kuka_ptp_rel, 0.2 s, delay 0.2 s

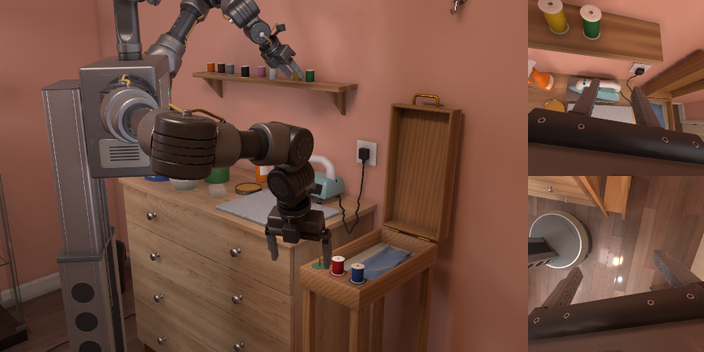R joints 90 71 -100 116 -66 1 71, 441 -396 1007, 13 25 -96, 89 -45 0, 110. L joints 151 34 -131 127 -78 -4 23, 528 359 1323, 61 36 -70, 54 -84 4, 49. Torso joints 838. Base. Camera 288 -1469 1519, 7 96 -29, 100 -8 -2

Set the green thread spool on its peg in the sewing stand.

R: PTP_REL {A1 0.01, A2 0.16, A3 0.01, A4 0.11, A5 0.03, A6 0.00, A7 -0.06}
L: PTP_REL {A1 -1.25, A2 0.54, A3 -1.80, A4 -5.52, A5 -0.20, A6 -0.52, A7 -3.78}
